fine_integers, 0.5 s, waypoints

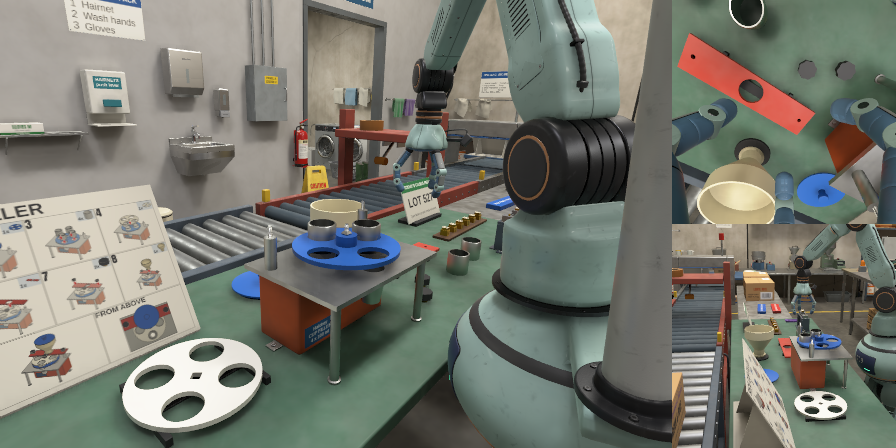R 254 -349 238, 0 0 -100, 20 98 0, 86, tips 0 -51 146, 44 25 146, -44 26 146. Base. Camera 36 567 426, 42 -86 -30, -89 -45 2
25401,-34879,23786,-3116,-31254,54,8566,0,-5109,14644,4416,2519,14645,-4361,2558,14621,0,0,0

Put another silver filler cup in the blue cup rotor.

25368,-34890,23790,-3119,-31257,59,8617,0,-5198,14643,4435,2523,14641,-4415,2586,14615,-5890,1835,97
